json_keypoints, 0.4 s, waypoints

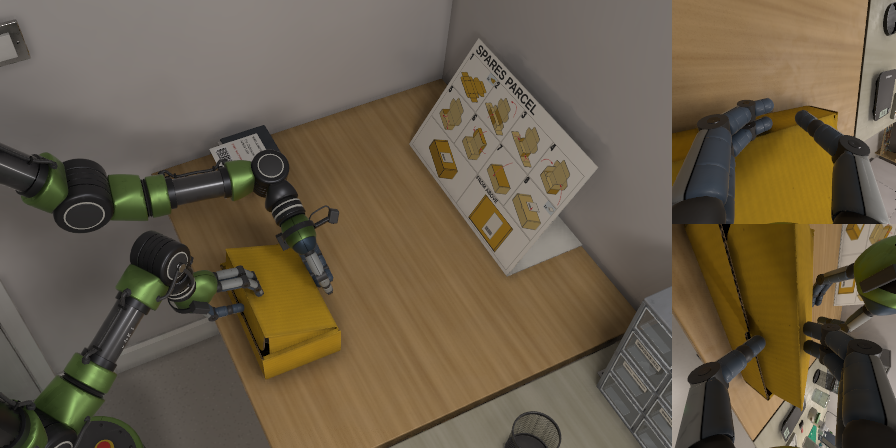R 527 -2 871, 78 -2 -63, 63 -1 78, 41, tips 0 -30 145, 12 28 146, -12 28 146. L 683 -15 844, 21 -51 -83, -16 -86 48, 24, tips 0 21 145, 12 -20 146, -12 -20 146. Base. Camera 331 -824 2121, 26 57 -78, 91 -42 0
{"right": {"points": [433.7, 0.5, 946.1, 507.9, -1.4, 847.1, 546.1, -2.2, 894.4], "thumb": [0.0, -29.5, 144.7], "index": [11.5, 28.3, 146.1], "middle": [-11.5, 28.3, 146.4]}, "left": {"points": [657.9, 45.8, 944.0, 679.4, -34.3, 854.5, 686.5, 3.5, 833.2], "thumb": [0.0, 21.1, 145.4], "index": [11.5, -19.7, 146.3], "middle": [-11.5, -20.1, 146.4]}, "base": [0.0, 0.0, 0.000]}

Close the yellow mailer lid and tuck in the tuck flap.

{"right": {"points": [436.7, 0.0, 947.4, 505.4, -1.7, 846.6, 536.7, -2.4, 877.4], "thumb": [0.0, -25.7, 143.8], "index": [11.5, 23.9, 145.4], "middle": [-11.5, 24.0, 145.6]}, "left": {"points": [657.1, 45.4, 943.9, 680.1, -33.8, 854.0, 686.6, 3.4, 833.2], "thumb": [0.0, 20.3, 145.3], "index": [11.5, -20.3, 146.3], "middle": [-11.5, -19.1, 147.5]}, "base": [0.3, 0.2, 0.001]}
